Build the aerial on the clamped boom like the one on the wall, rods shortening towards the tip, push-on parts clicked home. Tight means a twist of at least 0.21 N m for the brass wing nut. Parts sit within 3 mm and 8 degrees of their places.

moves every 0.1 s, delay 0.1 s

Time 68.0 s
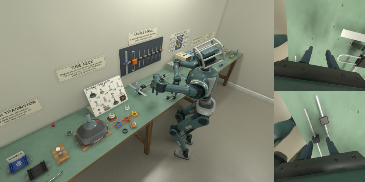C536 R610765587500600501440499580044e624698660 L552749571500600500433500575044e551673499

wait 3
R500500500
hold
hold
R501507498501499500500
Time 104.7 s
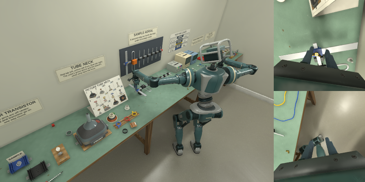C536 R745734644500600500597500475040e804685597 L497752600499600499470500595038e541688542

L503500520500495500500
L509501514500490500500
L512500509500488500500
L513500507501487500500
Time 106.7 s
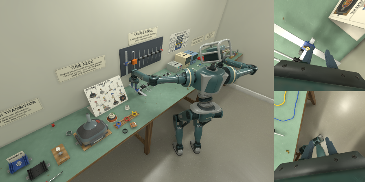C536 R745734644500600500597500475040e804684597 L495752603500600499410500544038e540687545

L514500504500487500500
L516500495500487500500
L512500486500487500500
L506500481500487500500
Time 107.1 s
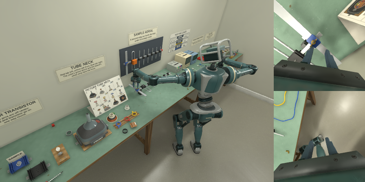C536 R745734644500600500597500475040e804684597 L500752605499600499403500526038e541687543

L500500480500488499500
L498501482500488499500
L497501488500492500500
hold
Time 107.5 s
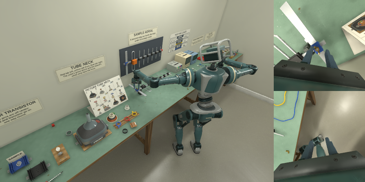C536 R745734644500600500597500475040e804684597 L501752597500600500400500506038e542688535

hold
hold
hold
L495500493500495500500e502504496
L490500488500490500500e502506495
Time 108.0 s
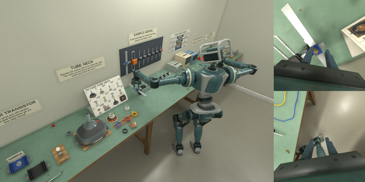C536 R745734644500600500597500475040e804684597 L501752597500600500400500505039e542688535

L485500490500487500500e500501500
L484500497500487500500e497498509
L486500506500487500500
L492500513500488500500
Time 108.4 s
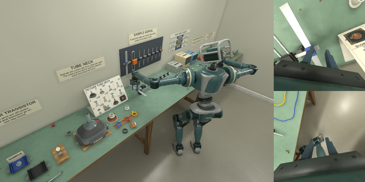C536 R745734644500600500597500475040e804685597 L495752594500600500401500487039e542689537

L497500516500488501500
L498500517500487501500
L505500514500487500500
L512500510500487500500
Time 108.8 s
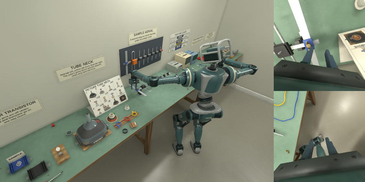C536 R745734644500600500597500475040e804685597 L494752599500600499404499471038e541688542

L517500502501487500500
L519500497501487500500
L516500489500487500500
L512500485500487500500
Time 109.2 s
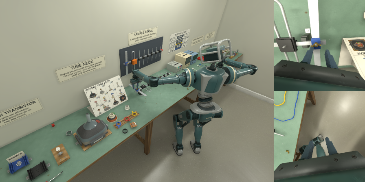C536 R745734644500600500597500475040e804685597 L499752600499600500411499454038e541688539

L509500482500488499500
L507500480500488499500e507507480
L499501481500487500500
L491501484500487500500
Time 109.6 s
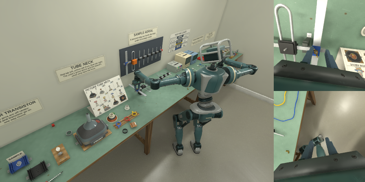C536 R745734644500600500597500475040e804684597 L504752594499600500421499438038e544690531

L486501492500487500500
L485500500500487500500
L486500506500488500500
L488500509500488500500
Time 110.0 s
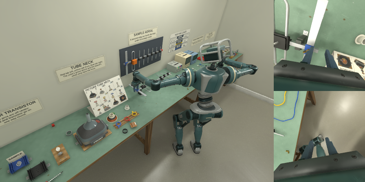C536 R745734644500600500597500475040e804684597 L499752590500600500434500424038e544690530

L491500512500487500500
L498500515500487500500
L506500516500487501500
L512500514500487501500
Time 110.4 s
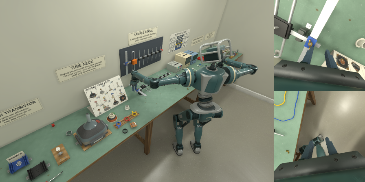C536 R745734644500600500597500475040e804684597 L496753595500600499451499413038e542689537

L516500507501488500500
L518500499501488500492
L514502500500492500500
L509503505
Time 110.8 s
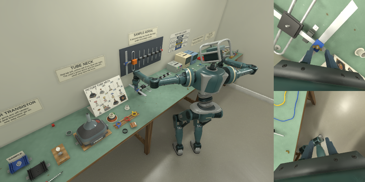C536 R745734644500600500597500475040e804684597 L502753597499600500467499405031e543689535

L504503507
hold
hold
L500500499501500500476
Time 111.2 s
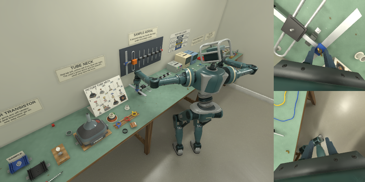C536 R745734644500600500597500475040e804684597 L504754599499600499468499405030e542689536

hold
hold
hold
hold
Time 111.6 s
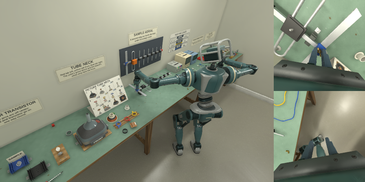C536 R745734644500600500597500475040e804684597 L504754598499600500468499405013e542689535

hold
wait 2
L500499501500523500500e500504501
L500499501499547500500
L500499502499558500500
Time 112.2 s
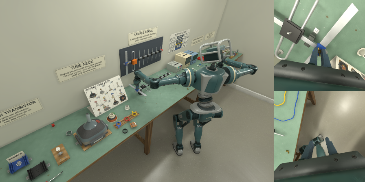C536 R745734644500600500597500475040e804685597 L504754598499600499441499419012e542690535

L500499502500558500500
L501499502500548500500
L501499502500537500500
L501499502500531500500
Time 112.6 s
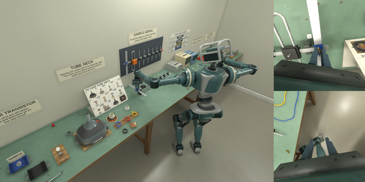C536 R745734644500600500597500475040e804684597 L504754598500600499405499469012e542689536

L501499502500530500500e501503500
L501499502500530500500
L501499502500529500500
L502499502501526500500
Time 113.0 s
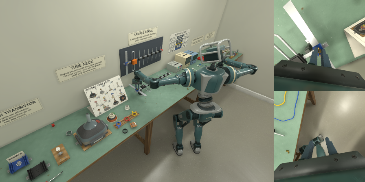C536 R745734644500600500597500475040e804684597 L503754598500600499401500511012e542689536

L502499502501521500500
L502499502500518500500
L502499502500517500500
L502499502500518500500
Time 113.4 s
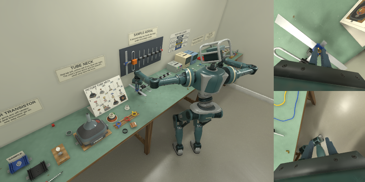C536 R745734644500600500597500475040e804684597 L503754598499600499408500538012e542689536

L502499502501518500500
L502499502501518500500
L502499502500518499500
L502499502500514499500
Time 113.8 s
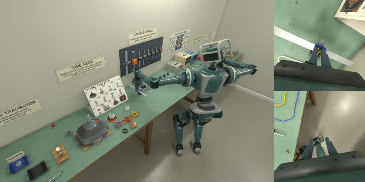C536 R745734644500600500597500475040e804684597 L503754598499600499419500559012e542689536

L500500500500500500500
hold
hold
hold
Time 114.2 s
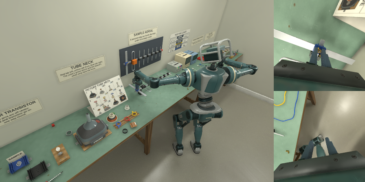C536 R745734644500600500597500475040e804684597 L503754598499600499421500562012e542688536

hold
L500500500500500500500
L500500500500503500500
L500500500500506500500
hold
L500500500500503500500
hold
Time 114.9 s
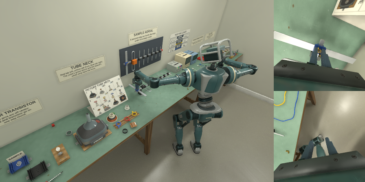C536 R745734644500600500597500475040e804684597 L503754598499600499424500565012e542688536

hold
L500500500500501500515
hold
hold
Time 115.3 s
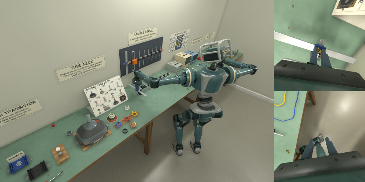C536 R745734644500600500597500475040e804684597 L503754598499600499425500566016e542688536

hold
L501498500
L502489500
L506480501500501500522
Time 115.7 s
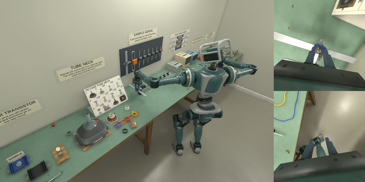C536 R745734644500600500597500475040e804684597 L503754598499600499425500566027e542688536

L522482504500503500500
L539489508500505500500
L551497510500507500500e504504489
L555501511500508500500e502504494
